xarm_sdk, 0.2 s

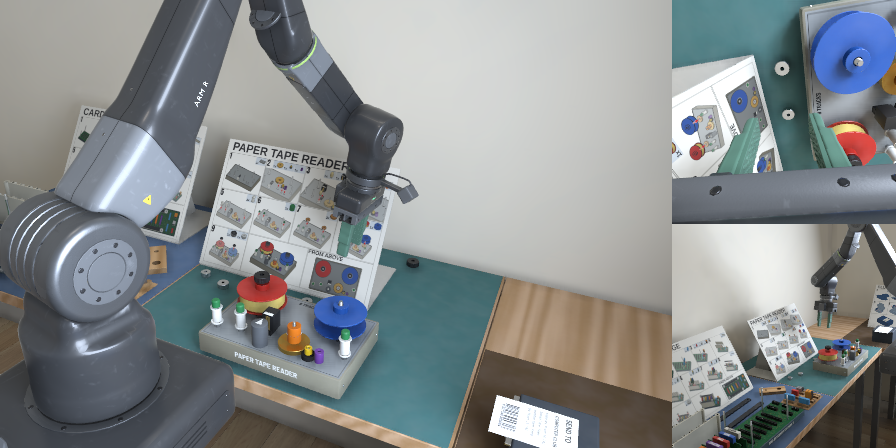R 542 -130 915, 1 16 -99, -100 6 0, 46. Base. Camera -298 -470 1389, 83 36 -43, 42 -91 4
arm.set_servo_cartesian([541.6, -129.7, 914.8, -180.0, 9.3, -93.5])
arm.set_gripper_position(352)
base.move(0.0, 0.0, 0.0)

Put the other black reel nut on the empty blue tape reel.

arm.set_servo_cartesian([581.6, -178.4, 915.2, -179.7, 14.6, -102.7])
base.move(-0.1, 0.2, 0.0)
